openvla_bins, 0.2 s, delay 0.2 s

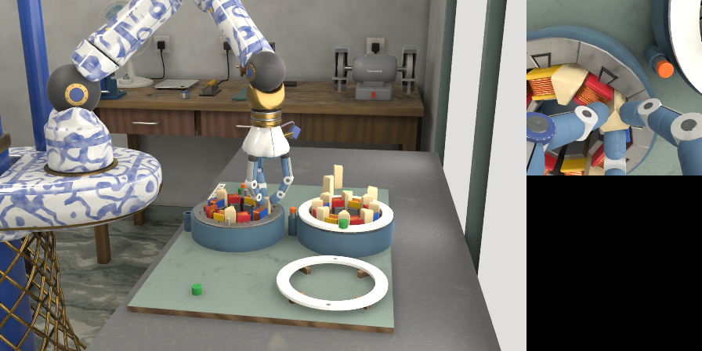R 5 42 1268, 0 95 31, 34 29 -89, 11, tips 0 -13 146, 12 7 146, -11 7 146. Base. Camera 528, -1 -95 -31

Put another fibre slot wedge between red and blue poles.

128 128 128 128 128 128 21 128 119 132 139 134 134 117 134 134 128 128 128
